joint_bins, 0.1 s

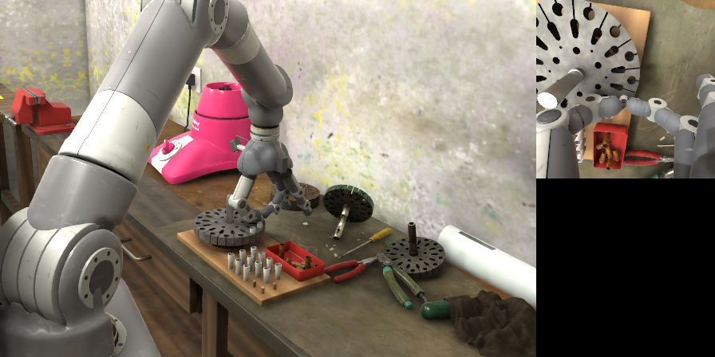R joints -40 40 4 83 -22 66 12, 520 430 62, 0 0 -100, 97 26 0, 5, tips 0 -17 158, 30 100 175, 0 11 160, -30 108 170. Torso joints 630. Camera -4 -672 611, 41 84 -35, 91 -42 5

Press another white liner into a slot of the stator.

128 128 128 128 128 128 128 5 128 126 129 128 128 128 128 131 129 128 128 128 128
